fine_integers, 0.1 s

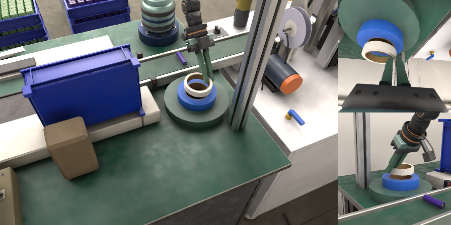R 420 11 100, 64 2 -77, -3 100 0, 8. Camera 1006 -376 753, -59 25 -77, 39 92 0
42024,1148,10012,-327,24443,124,798

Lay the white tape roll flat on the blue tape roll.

42017,1181,9993,-329,24452,130,0
